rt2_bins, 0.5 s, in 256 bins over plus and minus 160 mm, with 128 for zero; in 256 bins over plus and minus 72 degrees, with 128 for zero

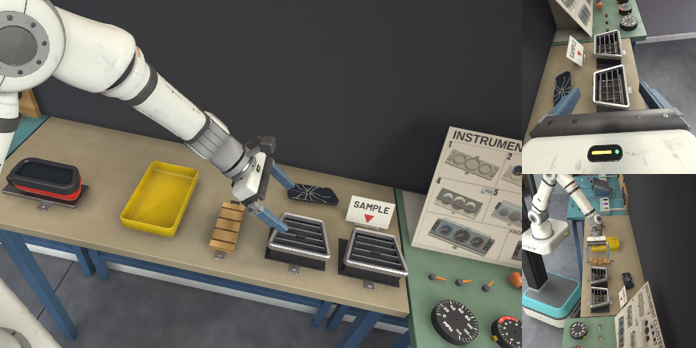R 610 -189 992, 36 -68 -64, -89 -46 -1, 110. Camera 149 -390 1560, 61 36 -70, 60 -79 12

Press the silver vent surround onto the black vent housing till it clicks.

0 119 146 153 128 128 128 0
